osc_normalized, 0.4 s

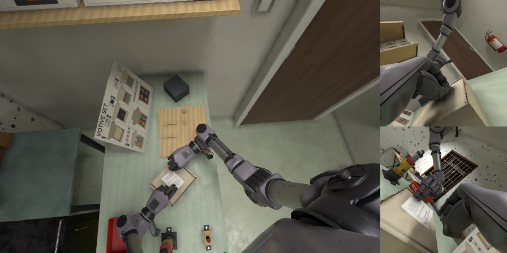R 354 -42 122, 15 65 -74, -18 76 63, 0, tips 21 44 81, 20 47 124, 5 43 74, -11 40 67, -27 38 60. L 277 6 90, 18 -73 -65, -12 64 -76, 0, tips 15 -41 124, 21 -53 125, 5 -53 124, -12 -43 56, -28 -40 51. Base. Camera 205 -34 990, 29 -22 -93, -60 -80 0

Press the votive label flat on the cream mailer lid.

[-0.048, 0.076, -0.036, 0.001, 0.002, 0.024, 1.00, 0.000, 0.000, 0.000, 0.000, 0.000, 0.000, 0.000, 0.000, 0.000, 0.000, 0.000, 0.000, 0.000, 0.000, 0.000, 0.000, 0.000, 0.000, 0.000, 0.000, 0.000, 1.00, 0.000, 0.000, 0.000, 0.000, 0.000, 0.000, 0.000, 0.000, 0.000, 0.000, 0.000, 0.000, 0.000, 0.000, 0.000, 0.000, 0.000, 0.000]
